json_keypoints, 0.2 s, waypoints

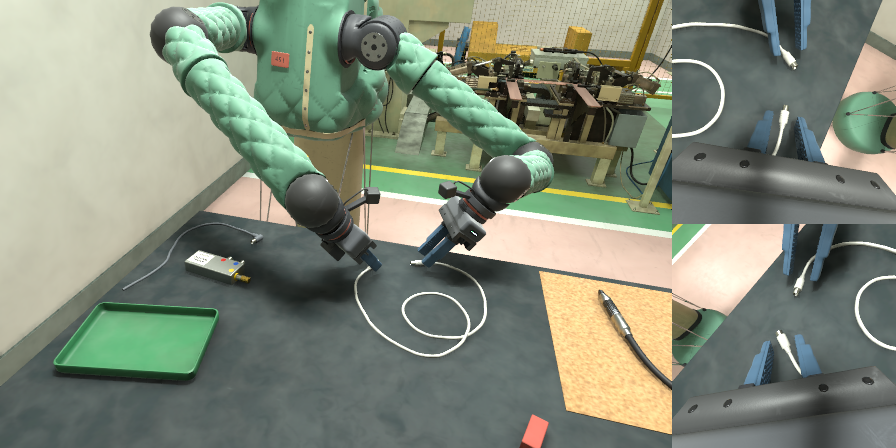R 694 441 28, -51 35 -79, 57 82 0, 31. L 630 544 28, 25 -54 -80, -91 -41 0, 31. Camera 1392 646 534, -80 -32 -51, -38 92 2
{"right": {"points": [754.8, 398.9, 122.2, 679.4, 420.4, 27.8, 708.4, 462.3, 28.0]}, "left": {"points": [600.8, 608.7, 124.5, 607.0, 533.2, 27.9, 653.5, 554.0, 28.1]}}

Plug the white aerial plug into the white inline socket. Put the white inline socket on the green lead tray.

{"right": {"points": [748.4, 403.4, 114.6, 673.8, 425.4, 20.2, 700.8, 465.0, 20.2]}, "left": {"points": [603.3, 602.6, 116.1, 610.8, 527.7, 19.6, 654.6, 547.3, 19.7]}}
